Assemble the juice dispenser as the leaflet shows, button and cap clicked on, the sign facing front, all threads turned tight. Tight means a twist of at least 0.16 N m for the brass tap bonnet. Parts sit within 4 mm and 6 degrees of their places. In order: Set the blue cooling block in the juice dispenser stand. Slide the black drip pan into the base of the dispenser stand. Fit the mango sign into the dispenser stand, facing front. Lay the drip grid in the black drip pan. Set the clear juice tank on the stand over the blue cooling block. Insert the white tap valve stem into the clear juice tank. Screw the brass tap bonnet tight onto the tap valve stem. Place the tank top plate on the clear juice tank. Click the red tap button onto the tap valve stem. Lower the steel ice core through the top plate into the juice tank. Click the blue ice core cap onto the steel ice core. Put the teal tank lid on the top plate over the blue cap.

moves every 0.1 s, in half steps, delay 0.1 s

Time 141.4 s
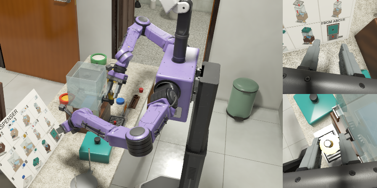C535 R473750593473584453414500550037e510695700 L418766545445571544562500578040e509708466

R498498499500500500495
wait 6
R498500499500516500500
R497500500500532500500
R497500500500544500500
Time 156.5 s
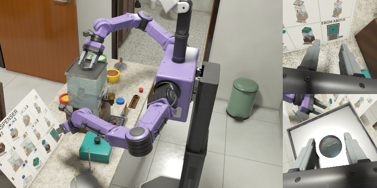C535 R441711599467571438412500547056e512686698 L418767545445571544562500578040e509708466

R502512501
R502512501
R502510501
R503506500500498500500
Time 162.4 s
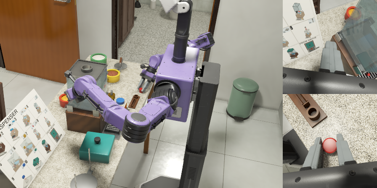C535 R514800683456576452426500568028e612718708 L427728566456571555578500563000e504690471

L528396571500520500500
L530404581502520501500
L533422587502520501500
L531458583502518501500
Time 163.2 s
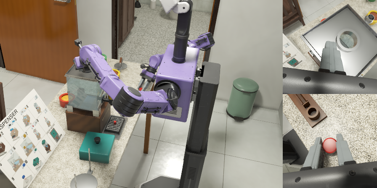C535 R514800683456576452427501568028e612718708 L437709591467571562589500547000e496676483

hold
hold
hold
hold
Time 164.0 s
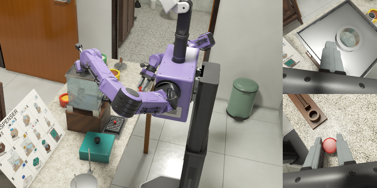C535 R513795682456576452426500567028e612717708 L437713591467571563589500546000e496677483

R428424443500480500500
R420428434500478500500
R419432428500480500500
R423430423500482500500
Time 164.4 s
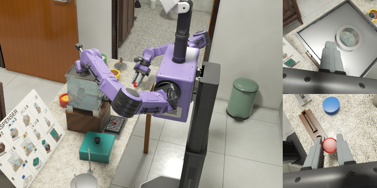C535 R502783674462577448420500560028e603718715 L437713591467571563589500546000e496677483

R430428418499484502500
R436428413499484502500
R443428411499488502500
R448428408499490502500
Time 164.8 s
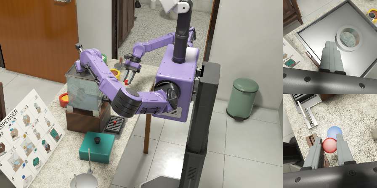C535 R489771660468577445414500551028e583715724 L437713591467571563589500546000e496677483

R455426405499492502500
R462426400
R470424399
R477426397
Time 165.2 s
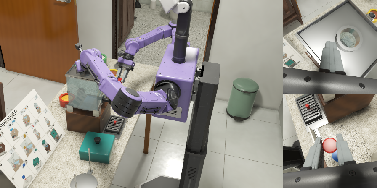C535 R481758643471577443411500546028e563707726 L437713591467571563589500546000e496677483

R484426395499502502500e403452477
R491428393499506502500
R496430392499512502500
R498434391499518502500
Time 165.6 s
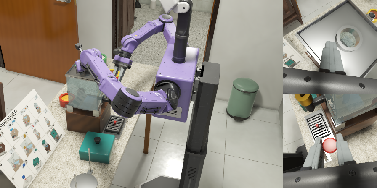C535 R477744623469577444412500548028e541695721 L437713591467571563589500546000e496677483

R495436391499522502500
R489442392498526499500
R482454401498526499500
R477472413499526502500
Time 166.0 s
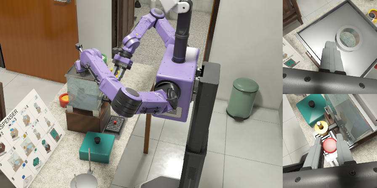C535 R476734606463577448418499557028e529685712 L437713591467571563589500546000e496677483

R479500440499518502500
R486522466499512502500
R493526489
R498514499
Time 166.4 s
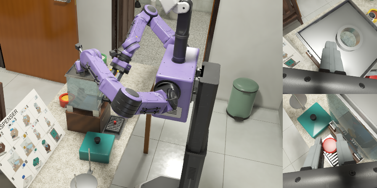C535 R473733593457577453426499567028e518678699 L437713590467571563589500546000e496677483

hold
hold
hold
R500502500
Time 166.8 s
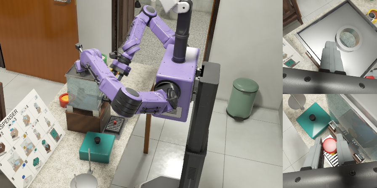C535 R473734593456576453426500567028e518678699 L437713591467571563589500546000e496677483

R500506500
R500510500
R500512500
R498512499
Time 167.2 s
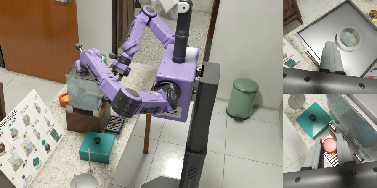C535 R472735593456576453426500568028e517678699 L437713591467571563589500546000e496677483

R501512498
R501512498
R500512500
R500512500
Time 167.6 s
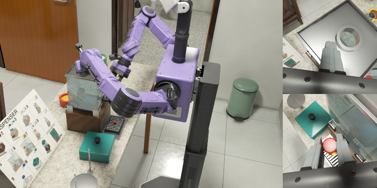C535 R472737592456576453426499567028e517679699 L437713591467571563589500546000e496677483

R500512500
R500514500
R500514500
R500512500
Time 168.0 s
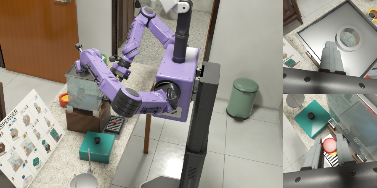C535 R472739593456576453426499567028e516680698 L437713591467571563589500546000e496677483

R502508501
R500500500
hold
hold
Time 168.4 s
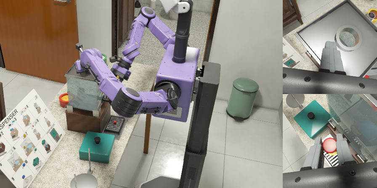C535 R473740593456576452426499567028e516680698 L437713591467571563589500546000e496677483

hold
hold
hold
R499504502 L499510502
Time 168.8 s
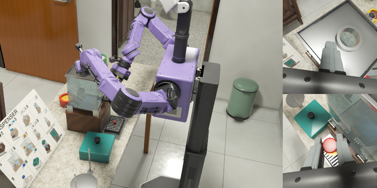C535 R472740592456576453426499567028e516680698 L437713591467571563589500546000e496677483

R496508502 L497518500
R496514502 L494522501
R496520502 L493516502
R493528502 L490518503
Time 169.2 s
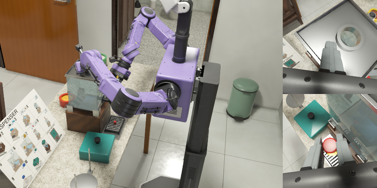C535 R472740592456576452426499567028e516680699 L437714591467570563589500546000e496677483

R490534503 L488520503
R490538503 L486522502
R489540501 L486522502
R490540503
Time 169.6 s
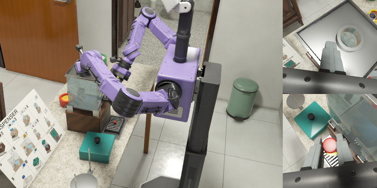C535 R472740593454574451426499567028e516681699 L436714591466569563589501546000e495677483

R492538501503502492500
R494528501 L493518499
R497518500 L497514500
R500508500 L501502498
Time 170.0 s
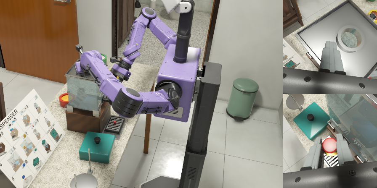C535 R472740593454574451426498568028e516681699 L436714591466569564589501546000e495677483

R502500497 L504492498
R502498497 L504490498
L503490500
hold
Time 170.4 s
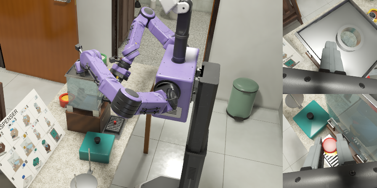C535 R472740593456576453427499568028e516680698 L437713591467571563589500546000e496677483

hold
hold
R503500500498500499518 L500476497
L503454490500502500500
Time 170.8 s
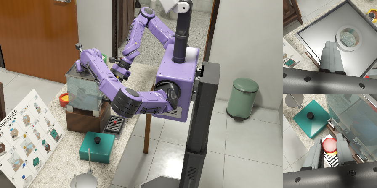C535 R472740593456576453427499568028e516680698 L437713591467571563589500546000e496677483

L506450467500506500500
R503496502 L512470440498510499500
R511482512 L517506411497514498500
R521460522 L522540395497518498540
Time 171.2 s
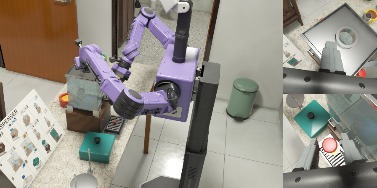C535 R473740593456576452427500568046e516680699 L438706586469571563590500544000e498678480

R533434539 L527572396496520499540
R539414554 L531592407496520499540
R535406571501504498500 L534606422494518498525
R522410584501508498500 L535614431494516498500
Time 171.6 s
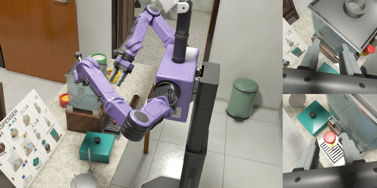C535 R477730598456576452427500568046e525678705 L442715568476572565594500534040e506695469

R500434600501512498500 L535618433494516498500
R480464612501516498520 L534620435496516499500
R464498619501518498500 L533622437496518499500
R455524620501520498500 L533624439494518498500
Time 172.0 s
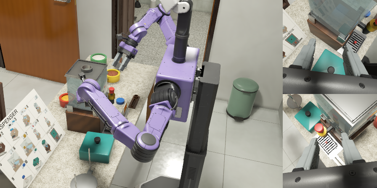C535 R479717615453576455431500572048e540681715 L448735556483574566597500524056e516715464

R454544619500522500500 L536622439494516498500
R457556619500524500500 L540620440494514498500
R462562618501526498500 L545616444494510498500
R466564616501526498500 L547608451496508499500
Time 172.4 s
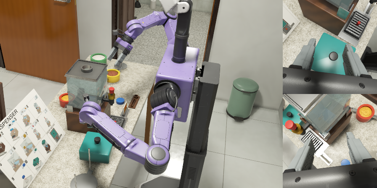C535 R471723636448576461440501580066e551691722 L453756545490575565599500515056e528730464

R467568615501526498500 L537592476496504499500
R467572615501526498500 L521572499
R472572616503526500500 L508544512
R479570616503526500500
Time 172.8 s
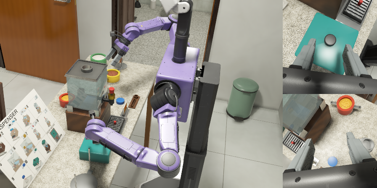C535 R465736658443577470455501589066e563702726 L460774540493576564599500511056e538735465

R491566611502524501500
R500562597500520500500
R495556567500514500500
R486550537
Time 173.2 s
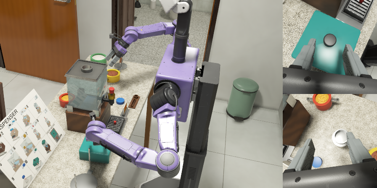C535 R463746675439576478466501594066e571708726 L460775541493577564599500511056e538735465

R484534513501504498500 L498500499
hold
R497504500
hold
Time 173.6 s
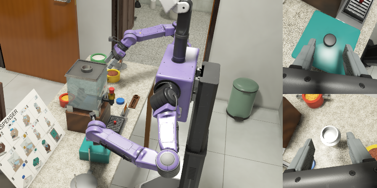C535 R461753679439577480470501595066e570709726 L460775541493577564599500511056e538735465

hold
R489512494
R477526490500500503500
R467540487
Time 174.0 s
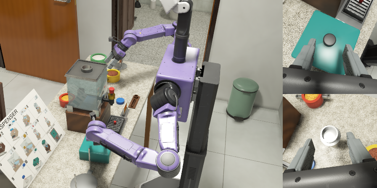C535 R460754679439577480470501595066e568708726 L461775541493577564599500511056e538735465

R467542487
R472536490
R481526492
R488514496
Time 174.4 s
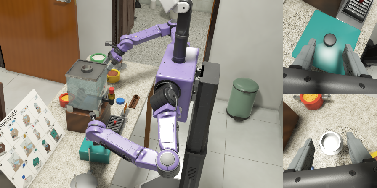C535 R454761677438576480470500595066e561706726 L460775541493577564599500511056e538735465

hold
hold
hold
R502500501500502500460
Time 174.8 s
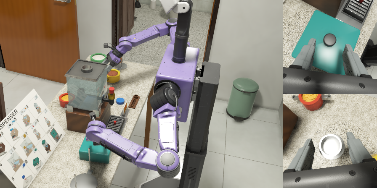C535 R453762677438576480470500595066e560706726 L460775541493577564599500511056e538735465

R502500501500500500460
R500500500500500500460
R500500500500500500490
R500500500500500500490
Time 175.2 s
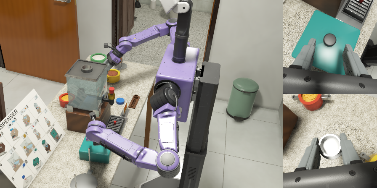C535 R454762677438576480470500595041e561706726 L460775541493577564599500511056e538735465

R500500500500500500490
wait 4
R500474497
R498446493
R495410481
R495390465
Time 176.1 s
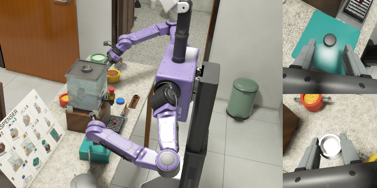C535 R453755676439577481470500595041e561704726 L460775541493577564599500511056e538735465

R493378451
R492378445e465458490
R489380443e457456486
R490382441
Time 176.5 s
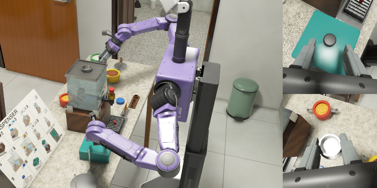C535 R452734667439577481470500595041e555697724 L460775541493577564599500511056e538735465

R489382440500502503500
R490382438
R491382437
R491382437
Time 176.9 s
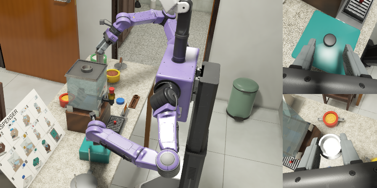C535 R450713656438577481471500596041e547686720 L460775541493577564599500511056e538735465

R490382438
R489382437
R490384436
R491384434
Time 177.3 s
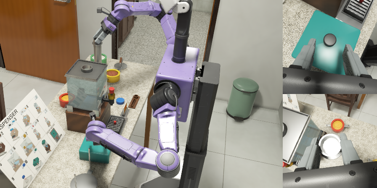C535 R448695646438577481471500596041e541677714 L460775541493577564599500511056e538735465

R489386430
R489392424
R484402414
R483416402
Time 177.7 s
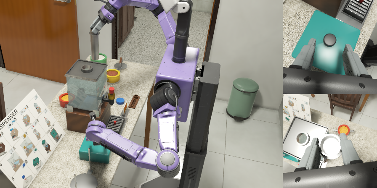C535 R446674632438577481471500596041e533663699 L460775541493577564599500511056e538735465

R479430391
R478446386
R478468386
R481490395
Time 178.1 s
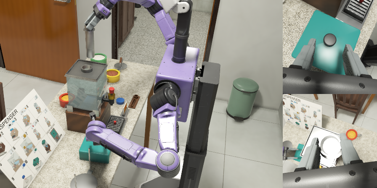C535 R442663612438577482471500596041e526655681 L460775540493577564599500511056e538735465

R485516422
R491532454
R497530485500500500500
hold
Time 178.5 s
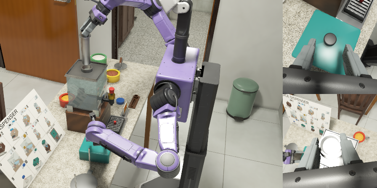C535 R440667601438576481471500596041e522655674 L460775540493577564599500511056e538735465

R502504504
hold
hold
R501500498
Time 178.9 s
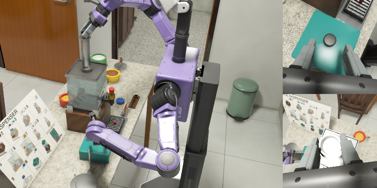C535 R440668601438576482471500596041e522655674 L460775541493577564599500511056e538735465

R501504498
R503508500
R503510500
R503510500
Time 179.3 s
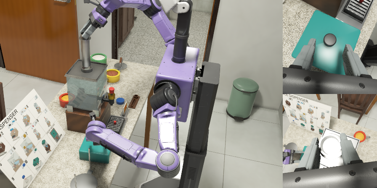C535 R440669601438576482471500596041e522655675 L460775541493577564599500511056e538735465

R501512498
R501512498
R500512500
R502512501
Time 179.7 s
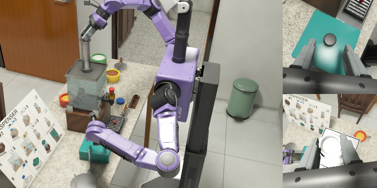C535 R440672601438576482471500596041e521656675 L460775540493577564599500511056e538735465

R502512501
R503510500
R502506501
hold
